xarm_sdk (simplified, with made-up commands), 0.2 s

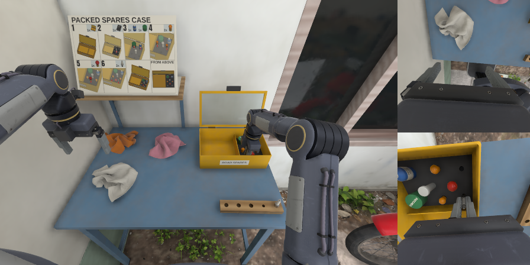R 600 -237 74, 0 -1 -100, -100 -1 0, 9. L 411 344 313, 0 0 -100, 1 -100 0, 110. Base. Head 0 41. Camera 57 0 697, 75 0 -66, 0 -100 0
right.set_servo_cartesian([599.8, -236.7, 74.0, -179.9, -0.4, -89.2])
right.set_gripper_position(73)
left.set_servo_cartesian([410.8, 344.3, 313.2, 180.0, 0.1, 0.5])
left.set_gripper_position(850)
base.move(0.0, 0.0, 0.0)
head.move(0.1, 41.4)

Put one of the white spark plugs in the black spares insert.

right.set_servo_cartesian([599.7, -236.5, 71.3, -179.9, -0.4, -89.2])
right.set_gripper_position(52)
left.set_servo_cartesian([410.7, 344.3, 313.2, 180.0, 0.1, 0.5])
base.move(0.0, -0.1, 0.0)
